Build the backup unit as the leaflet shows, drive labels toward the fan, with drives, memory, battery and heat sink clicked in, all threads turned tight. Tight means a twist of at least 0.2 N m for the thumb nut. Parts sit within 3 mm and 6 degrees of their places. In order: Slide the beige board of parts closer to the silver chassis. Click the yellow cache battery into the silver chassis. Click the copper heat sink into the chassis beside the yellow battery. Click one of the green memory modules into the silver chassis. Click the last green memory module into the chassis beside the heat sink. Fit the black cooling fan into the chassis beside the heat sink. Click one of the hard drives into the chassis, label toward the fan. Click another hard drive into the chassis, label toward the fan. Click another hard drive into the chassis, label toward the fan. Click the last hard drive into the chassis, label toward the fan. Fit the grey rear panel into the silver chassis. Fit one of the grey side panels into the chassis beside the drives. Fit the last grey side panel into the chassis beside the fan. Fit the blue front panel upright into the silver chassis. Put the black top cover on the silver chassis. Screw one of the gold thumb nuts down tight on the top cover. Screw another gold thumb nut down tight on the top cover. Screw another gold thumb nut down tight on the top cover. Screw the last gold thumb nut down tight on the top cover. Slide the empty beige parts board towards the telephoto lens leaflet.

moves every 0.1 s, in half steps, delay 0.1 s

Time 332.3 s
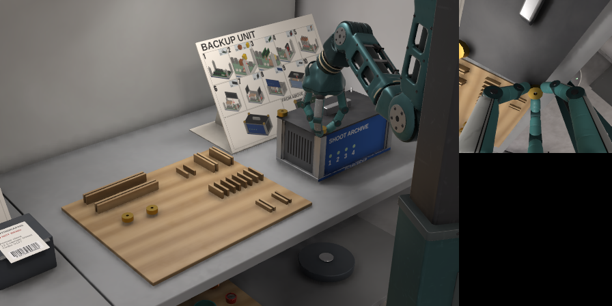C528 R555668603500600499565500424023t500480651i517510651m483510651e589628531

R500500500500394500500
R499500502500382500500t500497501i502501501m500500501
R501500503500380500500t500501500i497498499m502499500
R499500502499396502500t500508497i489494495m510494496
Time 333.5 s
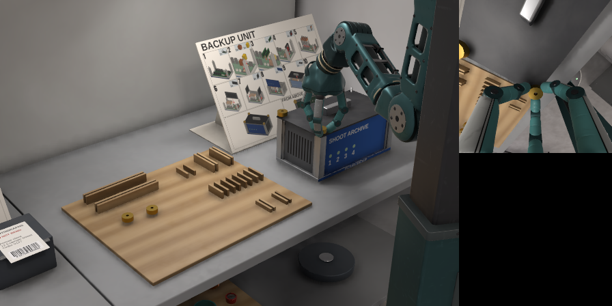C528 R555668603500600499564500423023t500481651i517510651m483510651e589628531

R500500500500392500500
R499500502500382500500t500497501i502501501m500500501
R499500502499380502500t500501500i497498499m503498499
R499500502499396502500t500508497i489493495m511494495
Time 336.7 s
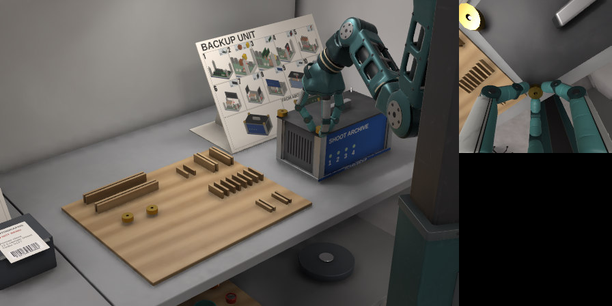C528 R555668603501600500594499465025t500479650i518510651m482510651e589628534

R499500502499396502500t500506498i489494495m510494495
R500500500500474500500t500515493i481489489m519489489
R500500500500560500500t500514493i480489488m520489488
R500498500500608500500t500512494i482489489m519489489
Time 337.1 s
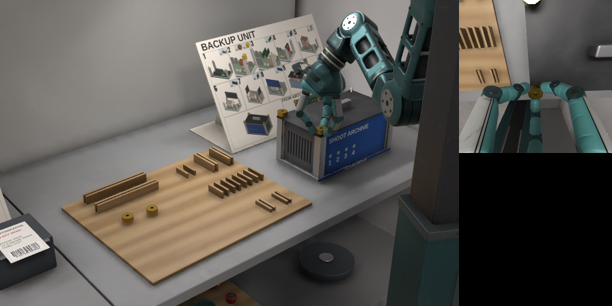C528 R555669603501600500600499497020t500482650i516509651m484509651e588626540

R500498500500618500500t500509497i486492493m514492493
R500498500500620500500t500503499i495497498m505497498
R499498502503604499500t500499500i501500500m499500500
R500498500503528499500
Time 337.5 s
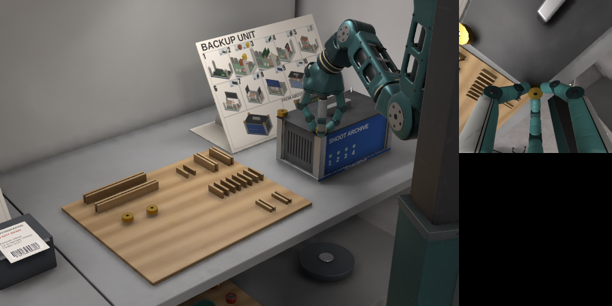C528 R555668603500600499573499432021t500481651i516509651m484509651e589628533

R500500500501442498500
R500500500500392500500
R499500502500382500500t500499501
R501500503499380502500t500505498i490494496m509495496
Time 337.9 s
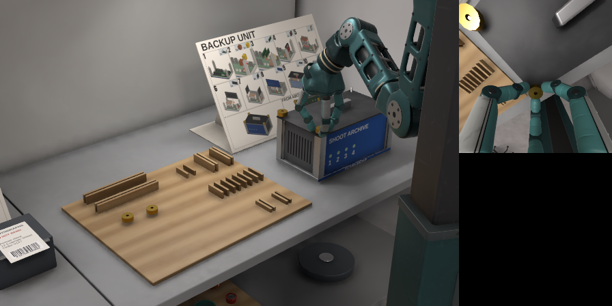C528 R555668603501600500597499474024t500479651i518510651m483510651e588627537

R499500502499396502500t500512495i483490491m517490491
R499498502499474502500t500514494i481489489m519489489
R499498502500558500500
R500498500500608500500
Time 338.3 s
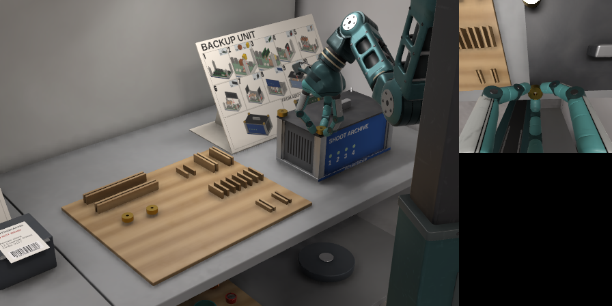C528 R555669603500600500600500507020t500482650i515509651m484509651e587626543

R498498499500620500500t500509496i487492493m514492493
R498500499500620500500t500503499i495497498m505497498
R499498502503604499500t500499500i500500499m499500500
R500500500503526499500i501500500m499501500
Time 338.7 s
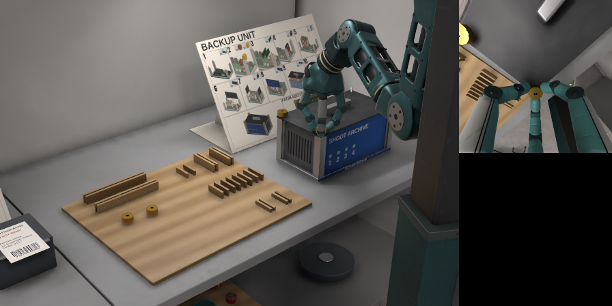C528 R555668603500600499573499432021t500481651i516509651m484509651e589628532

R500500500501442498500
R500500500500394500500
R499500502500382500500t500497501i502501501m500500501
R499500502500380500500t500501500i497498499m503498499
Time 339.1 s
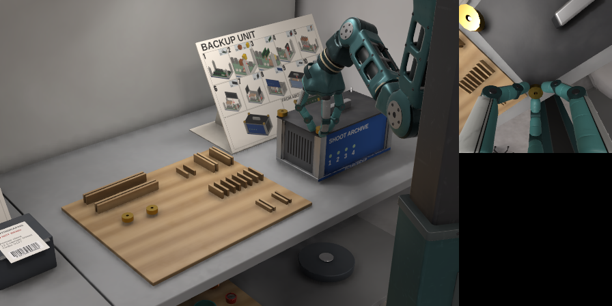C528 R555668603501600500593500464024t500480651i518510651m483510651e589628534

R499500502499396502500t500507498i489493495m511494495
R500500500499474502500t500514493i481489489m518489489
R502500501498558499500t500513494i481489489m519489489
R500500500498608499500m519489489
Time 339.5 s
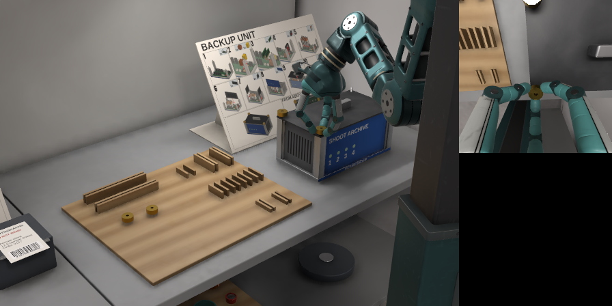C528 R555669603500600500600499498020t500482650i516509651m484509651e588626540

R500498500500620500500t500507497i489494494m512493494
R500498500502620501500t500502499i496498498m504498498
R500498500503604499500t500499500i501500500m499500500
R500498500503526499500m499501500
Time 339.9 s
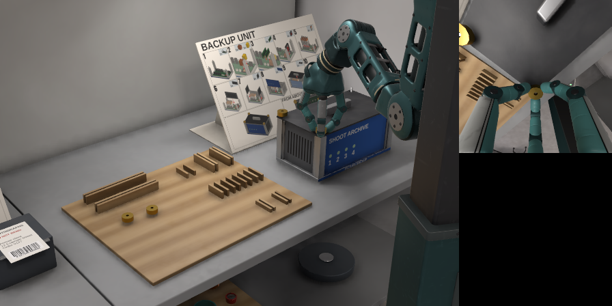C528 R555668603500600499567499426023t500481651i517510651m483510651e589628531

R500500500501440498500
R500500500500392500500
R500500500500382500500t500496502i502501501m500500501
R500500500499380502500t500500501i498499499m502499499
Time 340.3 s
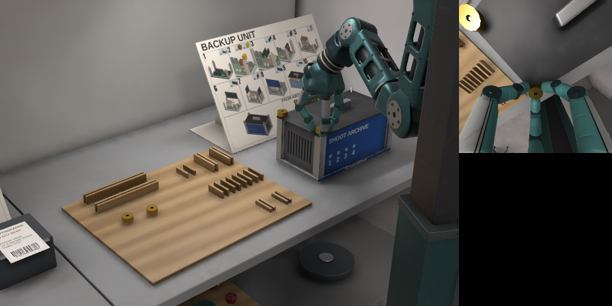C528 R555668603501600500594499465024t500480651i518510651m482510651e589627534

R499500502499396502500t500507497i489494495m511494495
R499500502499474502500t500515493i481489490m518489490
R500500500498560499500t500514493i481489489m519489489
R500498500498608499500m519489489
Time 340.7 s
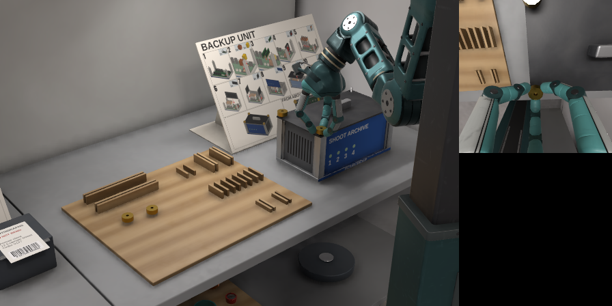C528 R555669603500600500600500497020t500482650i516509651m484509651e588626540

R500498500500618500500t500509496i486492493m514492492
R500498500503620499500t500503499i495497498m505497498
R500498500503606499500t500499500i501500500m499500500
R500498500502526501500m499501500
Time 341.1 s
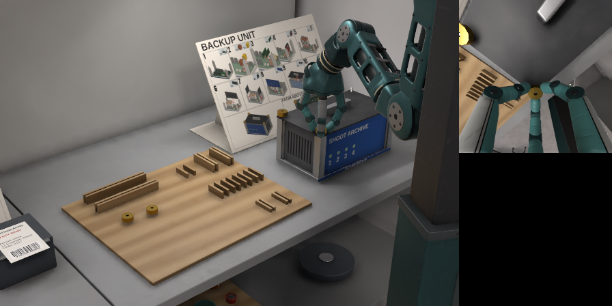C528 R555668603500600499568499426022t500481651i517510651m483510651e589628531

R500500500500440500500
R500500500500392500500
R499500502500382500500t500499501i499499500m501499500
R499500502500382500500t500506498i491495496m509495496
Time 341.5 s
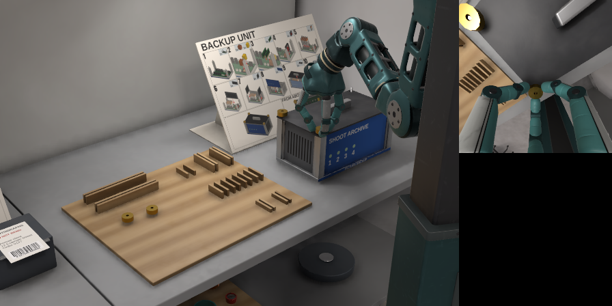C528 R555668603501600500597499475024t500479651i518510651m483510651e588627537

R499500502500396500500t500512495i483490491m517490491
R500500500499474502500t500514493i481489489m519489489
R500500500499560502500t500512494
R500498500500608500500
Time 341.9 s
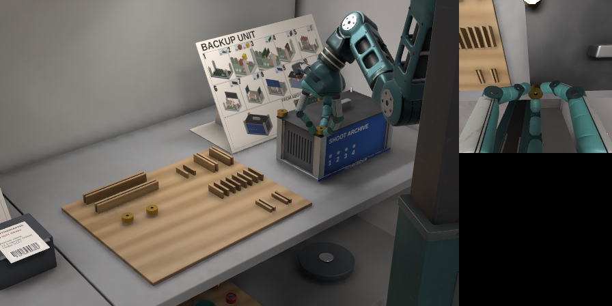C528 R555669603500600499600500497020t500482650i516509651m484509651e588626540

R500498500501618498500t500507497i489494494m511494494
R500500500501620498500t500502499i496498498m504498498
R500500500503612499500t500499500i501500500m499500500
R499498502503574499500
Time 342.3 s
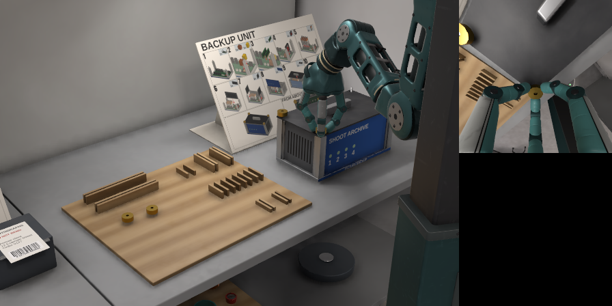C528 R555669603501600499573499432021t500481651i517510651m484509651e589628533

hold
R499500502502506501500
R500500500
hold
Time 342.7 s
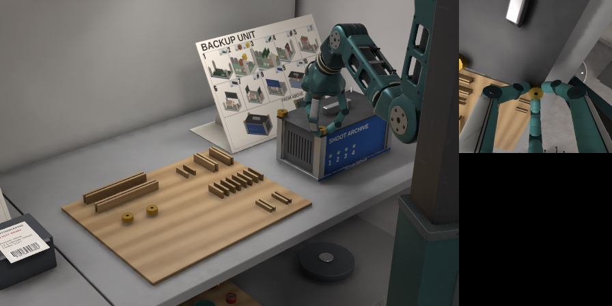C528 R554668603500600500556500417024t500480651i518510651m482510651e589628530

R500500500500492500500
R500500500498452499500i498499499
R500500500498410499500
R500500500500386500500
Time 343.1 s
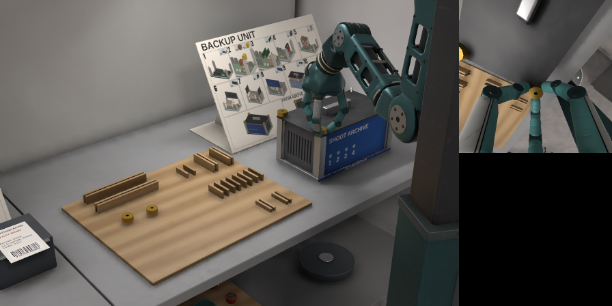C528 R555668603500600499572499430024t500480651i518510651m483510651e589628530

R500500500500382500500t500499501i499499500
R501500503500380500500t500505498i492495496m508495496
R499500502499396502500t500512495i484491492m515491492
R499500502499474502500t500514494i482489490m518489490
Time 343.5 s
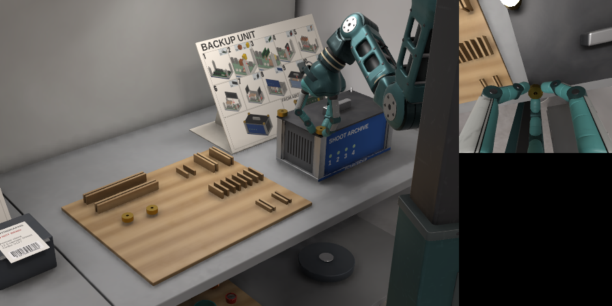C528 R555669603501600500599499513021t500481651i516509650m484509650e587626543

R499500502500560500500
R500498500500610500500
R500498500500620500500t500509496i487493494m514492493
R500500500501618498500t500503499i495497498m504497498
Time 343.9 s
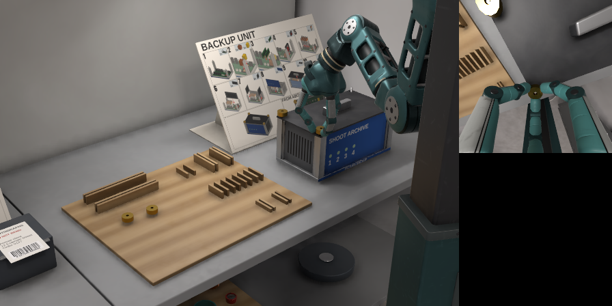C528 R555668603500600499594499467020t500481651i516509650m485509650e588627537

R499500502503604499500t500500499i500500499m499500500
R500500500503526499500t500499500m499501500
R500500500502440501500i500500499
R500500500500392500500
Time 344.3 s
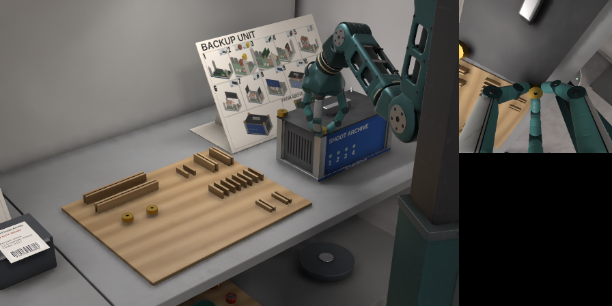C528 R555668603501600500578499438024t500479651i517510650m483510651e589628532

R499500502500382500500t500500501i500500501
R499500502500380500500t500507498i492495497m509495497
R499500502499396502500t500513494i484491492m516491491
R499500502499474502500t500514493i482489490m519489490
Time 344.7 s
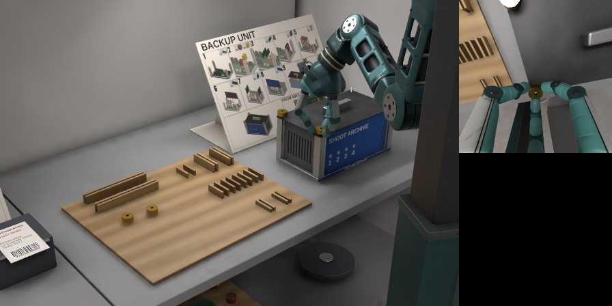C528 R555669603501600501600499506022t500481651i517510651m484509651e588627540

R500500500500560500500m518489489
R500498500500608500500
R500498500500618500500t500509495i487493493m514492492
R500500500500620500500t500503499i495497498m505497498
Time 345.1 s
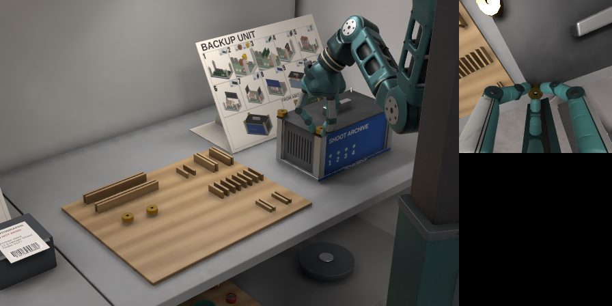C528 R555669603500600500595499467020t500482651i516509650m484509651e588627537

R500498500502606501500t500499500i501500500m499500500
R500498500502528501500t500499500m499501500
R500500500501442498500
R500500500501392498500
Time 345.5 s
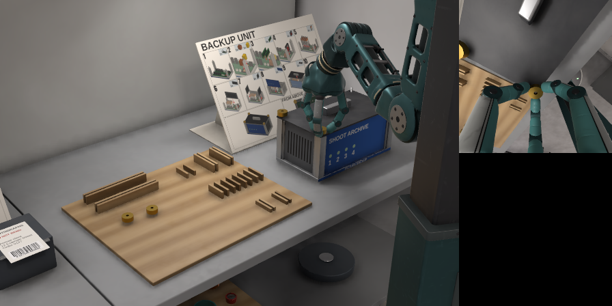C528 R555668603501600499578499438024t500479651i518510651m483510651e589628532

R499500502500382500500i499500500
R499500502499380502500t500507497i491495496m509495496
R499500502499394502500t500513495i483490492m516491492
R499500502499472502500t500514494i481489489m519489490
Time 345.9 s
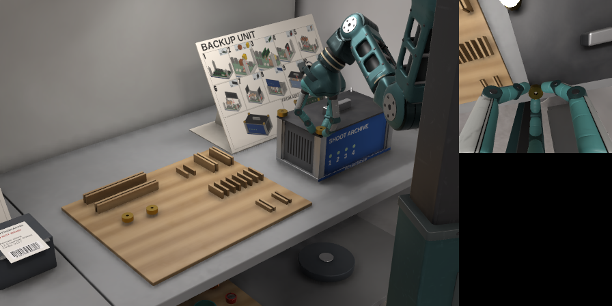C528 R555669603501600500600499505022t500481650i517510651m484509651e588627540

R500500500500560500500
R500500500500610500500m518490489
R500500500500620500500t500509496i487492493m514492493
R500500500500620500500t500503499i495497498m505497498
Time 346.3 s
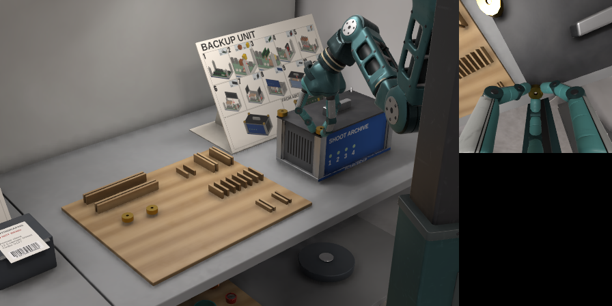C528 R555669603500600499594500467020t500482651i516509651m484509651e588627537

R500500500501604498500t500499500i501500500m499500500
R500500500503526499500m499501500
R500500500503442499500
R502500501500394500500
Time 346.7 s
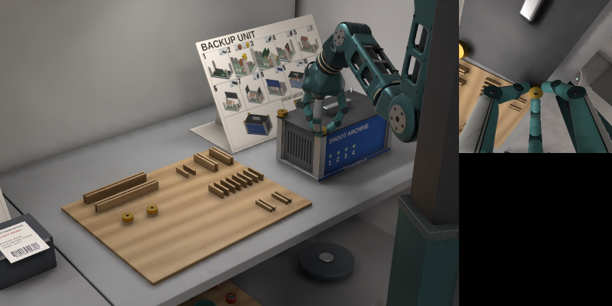C528 R555668603500600500572500431024t500480651i518510651m483510651e589628531

R499500502500382500500t500497501i502501501m500500501
R499500502500380500500t500501500i498499500m502499500
R499500502500396500500t500508497i489494495m510494495
R502498501499474502500t500515494i481489490m518490490
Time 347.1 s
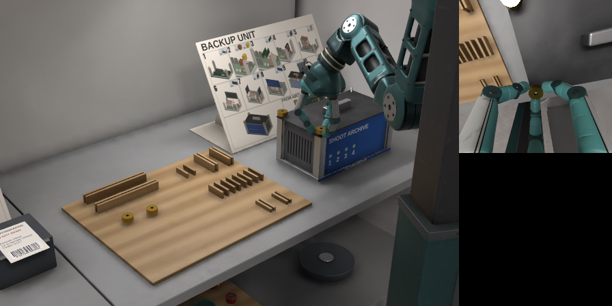C528 R554669603501600501600499505025t500479651i518510652m483510652e588627540

R502500501499560502500t500514494i481489489m519489489
R500498500500608500500t500510495i485491491m516491491
R500498500501618498500t500506498i492495496m509495496
R500500500500620500500t500502499i497498499m503498499
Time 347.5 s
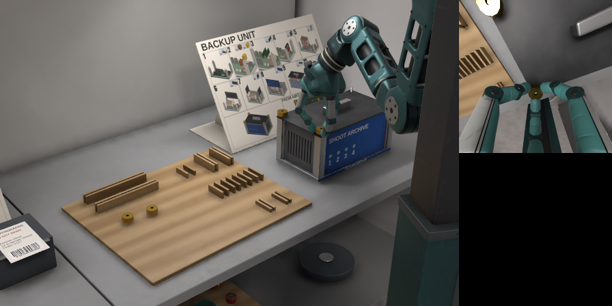C528 R555669603500600500594499467020t500482651i516509651m484509651e588627537

R500498500502604501500t500499500i501500500m499500500
R500498500502526501500t500499500m499501500
R501500498501440498500
R500500500501392498500
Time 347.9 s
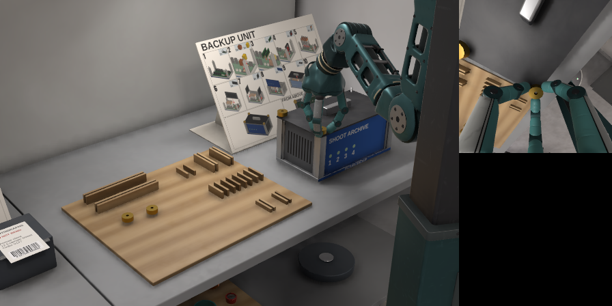C528 R555668603500600500578499438024t500480651i518510652m482510652e589628532

R499500502500382500500t500498501i502501501m501500501
R499500502499382502500t500502500i497498499m503498499
R499500502499396502500t500508497i488493495m511493495
R500500500500472500500t500515493i480489489m519489489
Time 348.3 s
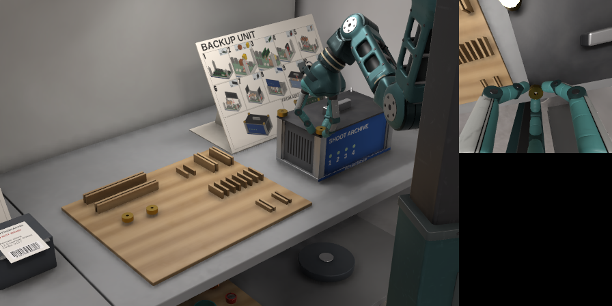C528 R554669603500600500600500505024t500480652i518510652m483510652e588627540

R502500501498558499500t500515493i480489489m520489488
R500498500498608499500t500513493
R500498500500620500500t500510495i486492492m515492492
R501500498503620499500t500503499i495497498m505497498
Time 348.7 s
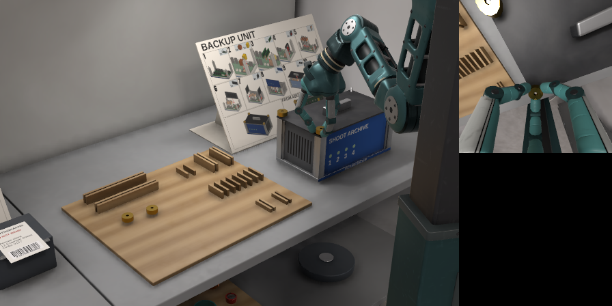C528 R555669603501600499594499467020t500482651i516509651m484509651e588627538

R500498500503612499500t500499500i501500500m499500500
R500498500502572501500t500499500m499501500
R500500500502530501500t500499500i501501500m499501500
R500500500
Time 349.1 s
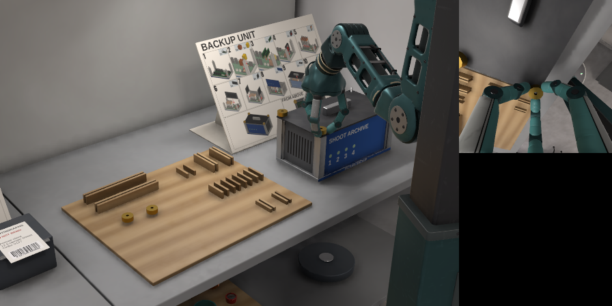C528 R555669603499600499557500418024t500480651i518510652m482510652e589628530

hold
R500500500501492498500
R500500500501454498500
R501500498498410499500
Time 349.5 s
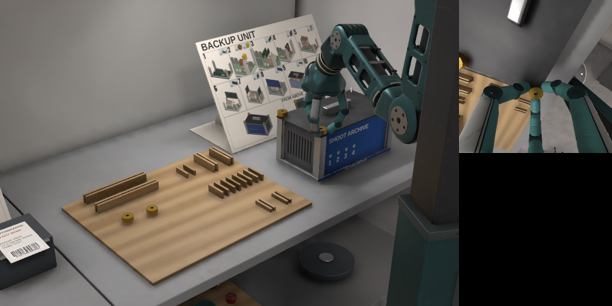C528 R555669603501600500565500424025t500480651i518510652m482510652e589628530

R500500500500386500500
R499500502499382502500t500498501i501501501m501499501
R501500503499382502500t500502500i496498499m504498499
R501498503499396502500t500509496i488493494m512493494
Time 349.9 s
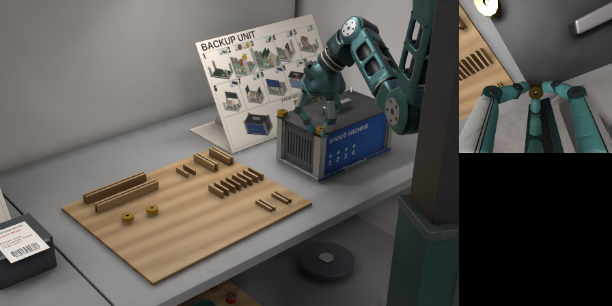C528 R555669603500600500600500495025t500479652i518511652m483510652e588627540

R499500502500474500500t500515493i481489489m519489489
R500500500500558500500t500514493i481489489m519489488
R500498500500608500500
R500498500500620500500t500510496i487492493m514492492
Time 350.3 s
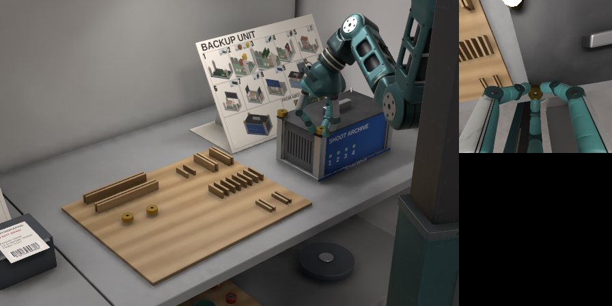C528 R555669603500600500599500488020t500482651i516509651m484509651e588626540

R500498500500620500500t500503499i495497498m505497498
R500498500503604499500t500499500i501500500m499500501
R500498500503526499500m498501501
R500500500501442498500t500499500i501500500m499501500
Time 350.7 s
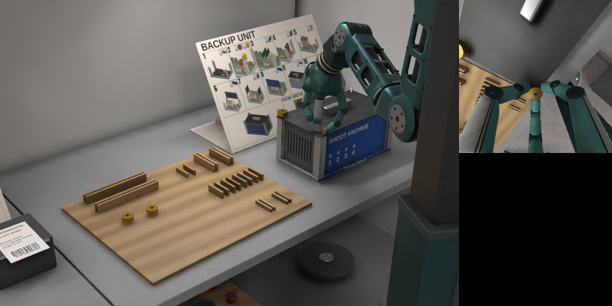C528 R555669603500600500568500426023t500480651i518510652m483510652e589628530

R500500500500394500500t500500499i500500499
R499500502500382500500t500498501i502501501
R499500502499380502500t500505499i493496498m508495497
R501500503499396502500t500511496i485491493m516491492
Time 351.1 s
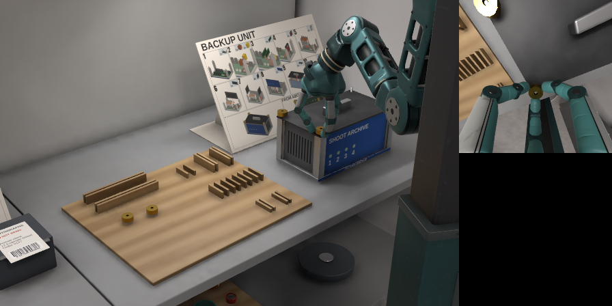C528 R555669603501600500600499495024t500480652i518511652m483510652e588627540

R502500501500474500500t500516493i479488488m521488488
R501500503500560500500
R500498500500608500500t500513493i482490489
R500498500500618500500t500508496i489493494m513493493
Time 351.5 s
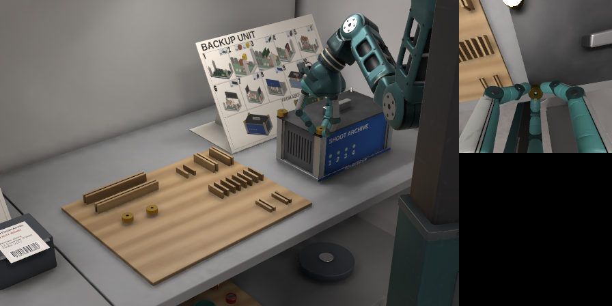C528 R555669603500600500599500487020t500482651i516509651m484509651e588626540

R500500500500620500500t500503499i496498498m504498498
R500498500500606500500t500499500i501500500m499500500
R500498500503526499500t500499500m499501500
R500500500501440498500t500498500i501500500m499501500
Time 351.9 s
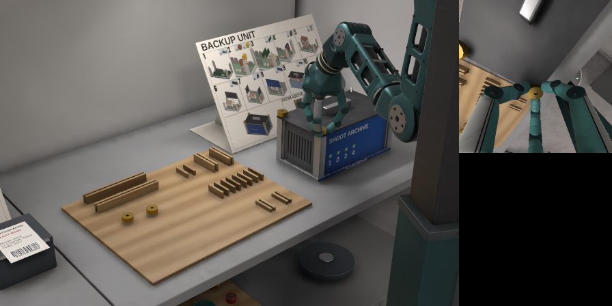C528 R554669603500600499564499423024t500480651i518510652m483510652e589628531

R502500501500392500500
R501500503499382502500t500498501i499499501m501500501
R499500502499380502500t500502500i496498499m504498499
R499500502500396500500t500509496i488493494m512493494
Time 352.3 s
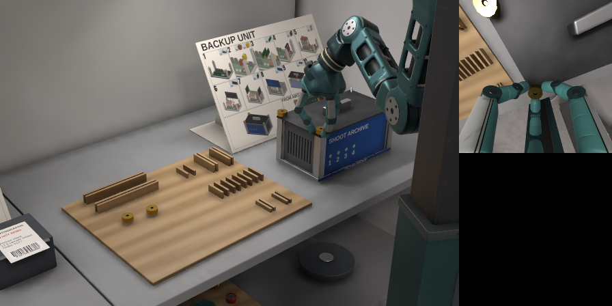C528 R555669603501600500599499485026t500478652i518510652m482510652e588627537

R500500500500474500500t500516493i482489489m519489488
R500500500499558502500t500514493i481489489m520488488
R500498500500608500500t500511495i486492492m516491491
R500498500500620500500t500506498i492495496m510494495
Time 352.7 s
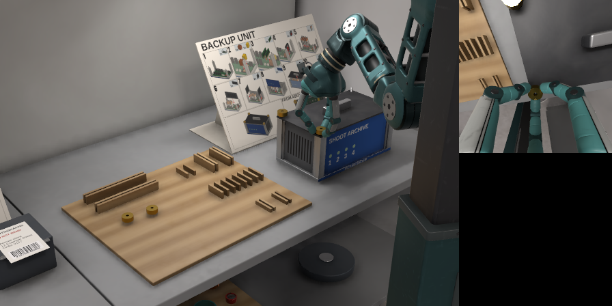C528 R555669603500600500599500488020t500482651i515509651m484509651e588626540

R498498499500620500500t500502499i497498499m503498499
R498498499502602501500t500499500i501500500m499500500
R498498499503526499500m499501500
R500500500501440498500t500499499i500500499
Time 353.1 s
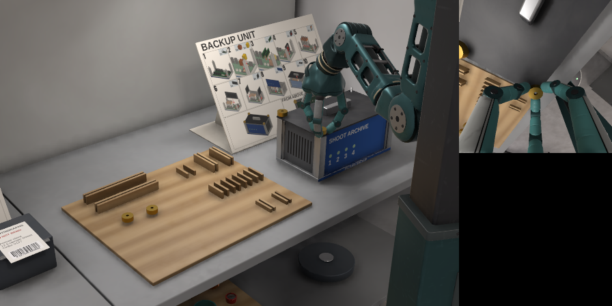C528 R555669603500600500564500423023t500481651i517510652m483510652e589628531

R500500500500392500500
R500500500499382502500t500497501i502501501m501500501
R500500500499382502500t500503500i494497498m506497498
R501500503500396500500t500510497i486492494m514492493
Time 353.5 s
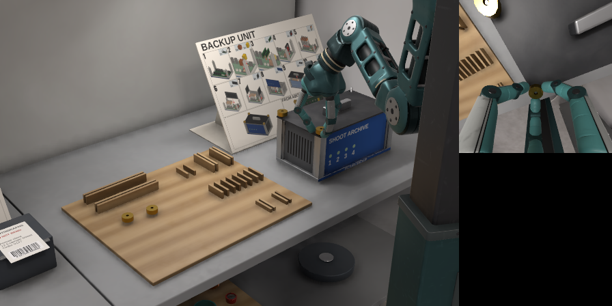C528 R555669603500600500600500495025t500479651i518511652m483510652e588627540

R499500502500472500500t500516493i479488488m520488488
R499500502498558499500i481489489
R500498500500610500500i482490490
R500498500500620500500t500509496i487492493m514492492
